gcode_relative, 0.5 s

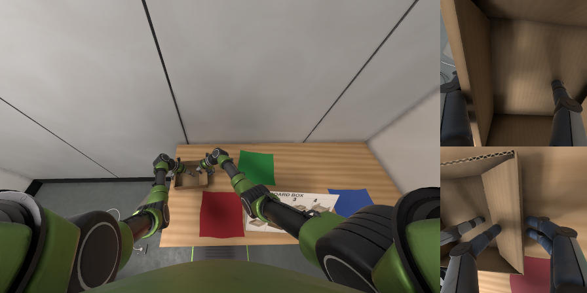R 520 98 50, -1 14 -99, 8 -99 -14, 40, tips 0 -29 145, 12 28 146, -12 28 146. L 508 256 15, 0 -2 -100, 7 -100 2, 126, tips 0 75 146, 12 -74 147, -12 -74 146. Base. Camera 101 -1 979, 56 0 -83, -1 -100 0

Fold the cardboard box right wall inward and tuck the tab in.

T1 G91 G1 X-0.3 Y-0.8 Z-7.2 A-3.6 B-0.5 C0.0 S40.2
T2 G91 G1 X0.0 Y0.0 Z0.0 A0.0 B0.0 C0.0 S116.9
